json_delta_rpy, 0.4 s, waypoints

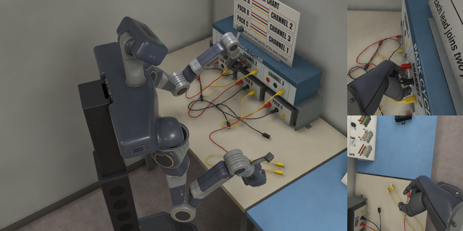R 422 -208 1030, 52 73 -44, 18 -60 -78, 13, tips 16 27 124, 15 67 125, 7 43 74, -10 40 66, -22 39 59. L 621 387 1030, 68 -20 -71, 34 -77 54, 13, tips 14 -27 124, 16 -67 126, 7 -43 72, -10 -41 63, -22 -40 56. Base. Camera -100 -1095 2266, 16 71 -69, 96 -28 -6

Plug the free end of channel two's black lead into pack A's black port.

{"right": {"position": {"x": 0.0, "y": -0.1, "z": 0.0}, "thumb": {"thumb_x": 0.6, "thumb_y": 0.7, "thumb_z": 0.0}, "index": {"index_x": 0.1, "index_y": 0.6, "index_z": -0.5}, "middle": {"middle_x": -0.1, "middle_y": 0.2, "middle_z": -0.5}, "ring": {"ring_x": 0.0, "ring_y": 0.0, "ring_z": 0.1}, "little": {"little_x": 0.2, "little_y": -0.4, "little_z": -0.5}}, "left": {"position": {"x": -7.0, "y": 1.9, "z": 7.5}, "rotation": {"roll": 0.0, "pitch": 0.0, "yaw": -0.2}, "thumb": {"thumb_x": 0.2, "thumb_y": 0.3, "thumb_z": 0.0}, "index": {"index_x": 0.1, "index_y": 0.2, "index_z": 0.2}, "middle": {"middle_x": -0.5, "middle_y": -0.3, "middle_z": 1.7}, "ring": {"ring_x": 0.0, "ring_y": 0.1, "ring_z": 2.6}, "little": {"little_x": -0.1, "little_y": 0.0, "little_z": 2.3}}, "base": {"forward": 0.1, "left": 0.0, "turn_left": 0.0}}
